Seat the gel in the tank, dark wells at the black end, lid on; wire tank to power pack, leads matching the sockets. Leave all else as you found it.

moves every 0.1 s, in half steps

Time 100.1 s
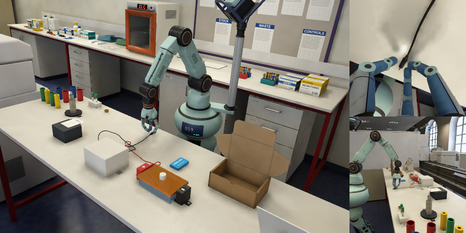C525 R476694624506599513419497559018t500466646i507504647m492504647e512562650

R499522504500494500500
R500524503
R499522501
R500512500
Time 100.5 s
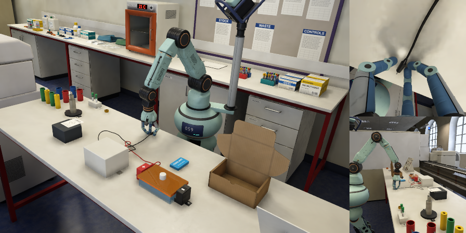C525 R475698625505599513417497556017t500466646i507504646m492504647e509564648

R500510500
Rt500500501
hold
Rt500504501i497498501m504498500
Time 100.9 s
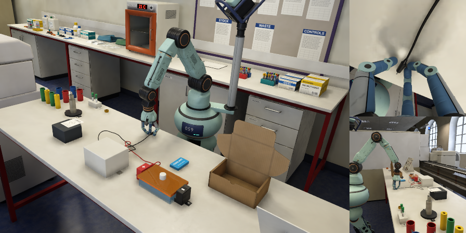C525 R476698625506599513417498556017t500467646i506504646m492504647e509564649

hold
Rt500505500i497498500
Rt500506500
hold
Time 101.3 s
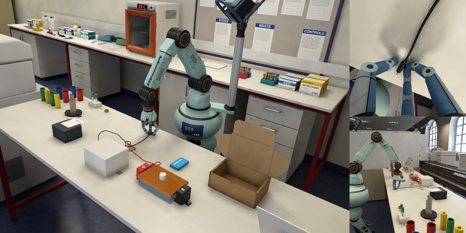C525 R475698625506599513417498556013t500470647i505502647m492503648e509564649

Rt500505500
Rt500505500
Rt500506500
Rt500505500
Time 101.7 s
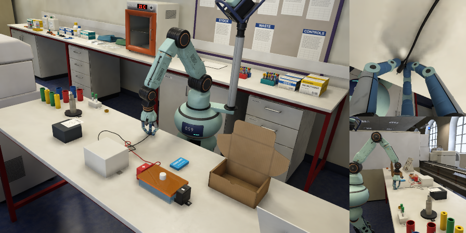C525 R475698625506599513417498556010t500475647i505502647m492503648e509564649

Rt500505500
R500508503t500505498i493496496m510496494
R500500503t500512495i483490489m520490487
R500490503t500519490i475486479m528485478
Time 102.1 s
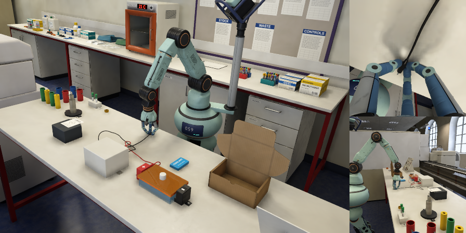C525 R475698625506599513417497556007t500477646i505502647m493503648e510564649

R500474500t500520490i473486478m529485477
R501462499t500520490i473486478
R500464500
R500470500m529486477
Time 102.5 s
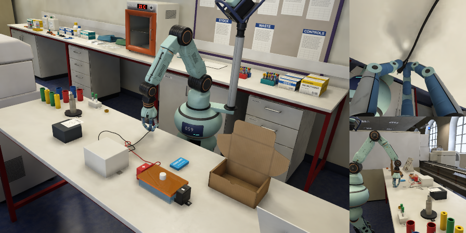C525 R475691625505599513418497556005t500479645i504501646m494501647e513561652

R500484500
hold
R500500500
hold
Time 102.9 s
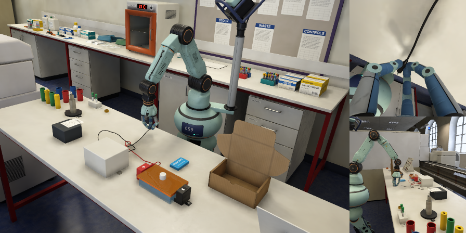C525 R475689625505599513418497556005t500479645i504501646m494501647e514560653

hold
hold
R494496497499486501500
R487492493499472504500
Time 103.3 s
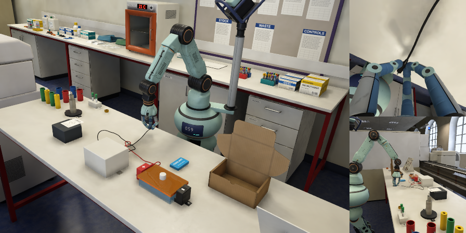C525 R475689625504599513415497553005t500479645i504501646m494501647e514560653

R481488488499460504500
R478486485497450506500
R474482484497442509500
R474482484497438509500
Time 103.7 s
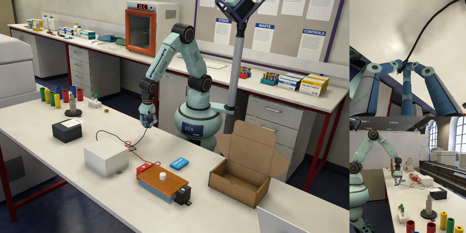C525 R470686622495599511402493519005t500479645i504501646m494501647e516559653

R473482482499438507500
R471482484500438508500
R471482484502438510500
R471480484503438511500
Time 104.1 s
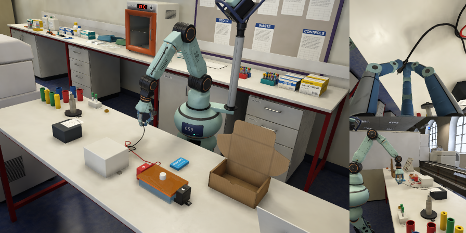C525 R463682618485599506405487471005t500479645i504501646m494501647e517557655

R471480484503438511500
R471482484506438511500
R473482482507438513500
R473482482509438514500
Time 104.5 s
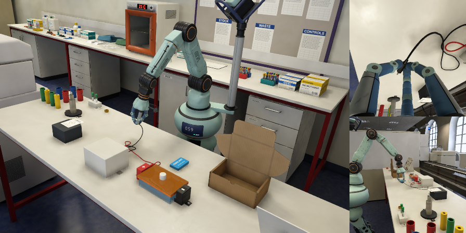C525 R457678614475597501430483430005t500479645i504501646m494501647e519556656

R471482484510440515500
R473482485510442515500
R476484485510446512500
R477486486509452511500
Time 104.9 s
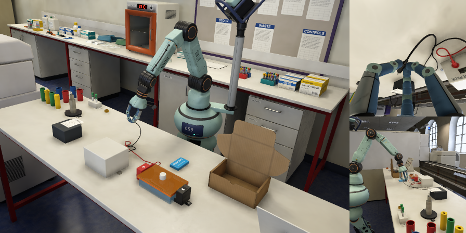C525 R451674610466594494469484406005t500479645i504501646m494501647e519556657

R481488491507464510500
R489492495504476507500
R496496496502488504500
hold
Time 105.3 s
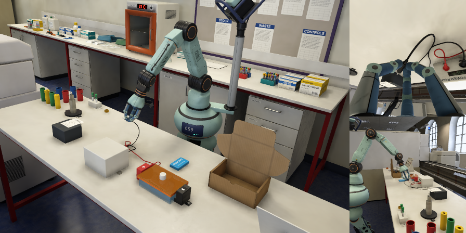C525 R448672608463592491490486402005t500479645i504501646m494501647e519556657

hold
hold
B500501500
B501503500
B503505500
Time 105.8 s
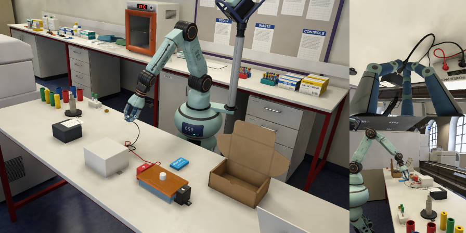C525 R448672608463592490490486402005t500479645i504501646m494501647e520556657

B505508500
B507511500
B508514500
B509516500
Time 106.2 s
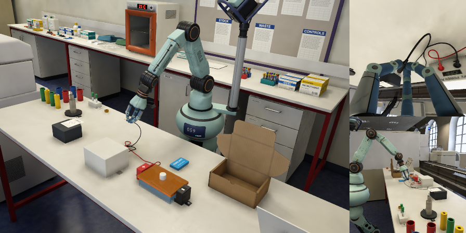C525 R451672604463592490490486402005t500479645i504501646m494501647e523556653

B510518500
B512521501
B513524501
B514525500
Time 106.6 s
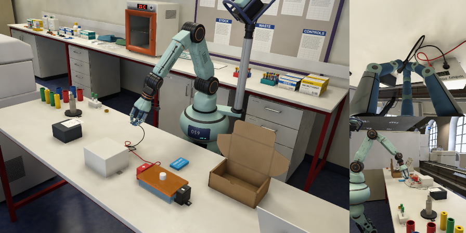C525 R458672597463592490490486402005t500479645i504501646m494501647e530556645

B515527500
B517529500
B518531501
B518533501
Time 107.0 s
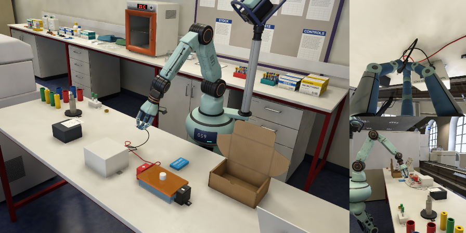C525 R469672585463592490490486402005t500479645i504501646m494501647e540556634

B519534500
B520535500
B520536501
B521538501
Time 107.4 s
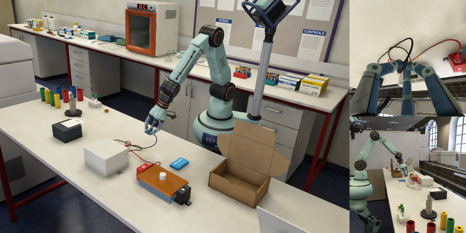C525 R481672571463592490490486402005t500479645i504501646m494501647e552556621

B522539500
B522539500
B522539500
B522538501
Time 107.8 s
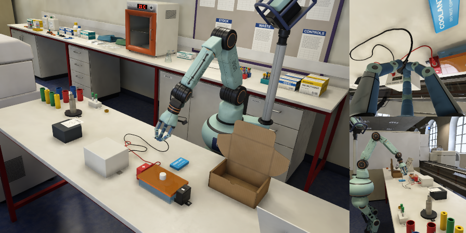C525 R494672556463592490490486401005t500479645i504501646m494501647e565556606

B522539501
B522539501
B521539500
B521538500
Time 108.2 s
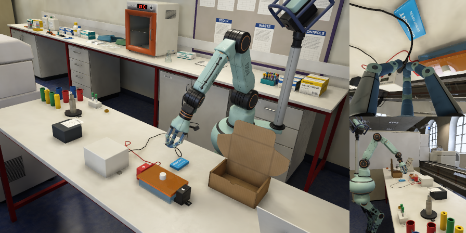C525 R508672542463592490490486401005t500479645i504501646m494501647e579556592

B521536500
B520535501
B519535501
B519534500
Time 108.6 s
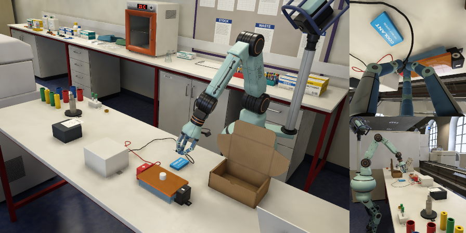C525 R520672528463592490491486401005t500479645i504501646m494501647e591556578

R501500501 B518532500
B517530500
B516528501
B515526501
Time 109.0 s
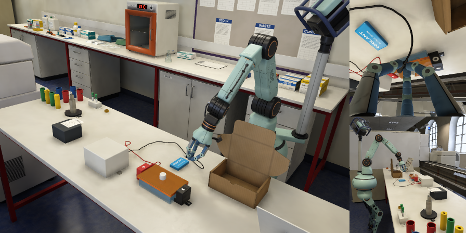C525 R531672517463592490491486401005t500479645i504501646m494501647e602556567

B513524500
B512522500
B511519500
B510517500
